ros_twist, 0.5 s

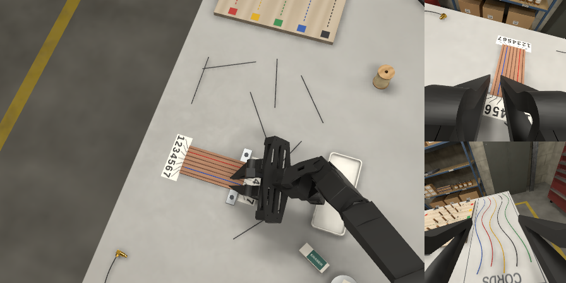R 197 -733 171, 91 -6 -41, -14 -98 -16, 66. L 442 124 50, 71 2 -71, 9 -99 7, 14. Camera 370 389 941, 14 -35 -93, -97 -24 -6

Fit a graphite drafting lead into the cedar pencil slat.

right_twist: {linear: {x: 0.000, y: 0.000, z: 0.000}, angular: {x: 0.00, y: 0.00, z: 0.00}}
right_gripper: {position: 0.066}
left_twist: {linear: {x: -0.042, y: 0.050, z: 0.022}, angular: {x: -0.03, y: 0.07, z: 0.68}}
left_gripper: {position: 0.014}
